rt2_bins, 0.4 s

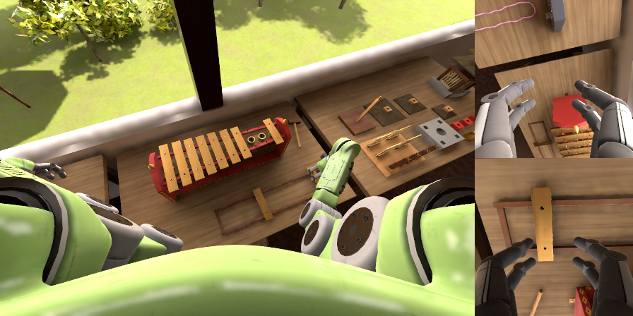R 424 -418 97, 0 1 -100, -37 93 1, 62, tips 18 -39 146, 18 39 146, -18 39 146, -18 -40 146. L 260 600 387, 0 0 -100, 99 15 0, 64, tips 18 40 147, 18 -39 146, -18 -39 146, -18 40 146. Base. Head 0 63. Camera 95 1 923, 45 0 -89, 0 -100 0

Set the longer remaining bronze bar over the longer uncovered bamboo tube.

0 122 107 92 128 128 128 129 128 128 128 128 128 128 128 128 128 128 128 128 128 127 128 128 128 128 125 128 128 128 128 128 128 128 128 128 128 128 128 128 128 128 128 128
